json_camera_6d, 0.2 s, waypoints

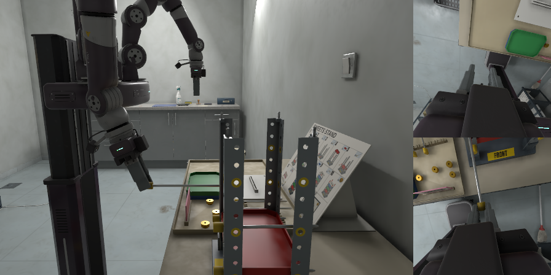R -154 114 687, 38 91 19, 0 20 -98, 16. L -49 -219 1356, 1 98 20, 0 20 -98, 34. Base. Camera 444, -1 -98 -20
{"right": {"position": [-0.154, 0.114, 0.687], "rotation": [0.926, -0.370, -0.076, 0.001, 0.204, -0.979], "gripper": 0.016}, "left": {"position": [-0.049, -0.219, 1.356], "rotation": [1.000, -0.006, 0.001, 0.003, 0.201, -0.980], "gripper": 0.034}, "base": [0.000, 0.000, 0.000]}

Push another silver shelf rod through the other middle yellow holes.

{"right": {"position": [-0.148, 0.113, 0.687], "rotation": [0.925, -0.373, -0.075, 0.002, 0.204, -0.979], "gripper": 0.000}, "left": {"position": [-0.049, -0.219, 1.356], "rotation": [1.000, -0.006, 0.001, 0.003, 0.201, -0.979], "gripper": 0.034}, "base": [0.000, 0.000, 0.000]}
